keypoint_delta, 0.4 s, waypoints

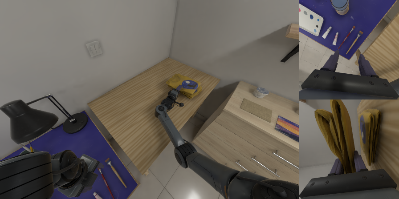R 249 567 598, 62 -3 78, 2 100 3, 31. L -216 487 22, 0 100 0, 36 0 93, 60. Base. Head -30 50. Camera 677, 0 77 64, 100 0 0

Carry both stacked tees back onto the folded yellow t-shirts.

R494502522515529490514467488 L500500500500500500500500500 B500500500
